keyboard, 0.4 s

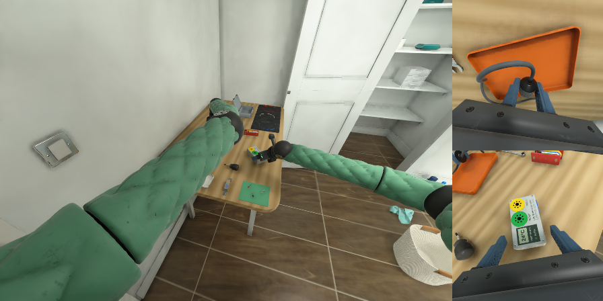R 201 612 716, -28 72 63, 91 0 41, 90. L -105 596 939, -22 98 3, -45 -7 -89, 31. Camera 658, 0 62 78, 100 0 0

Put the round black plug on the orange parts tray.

R> d15 r65 s36 L> f30 x31
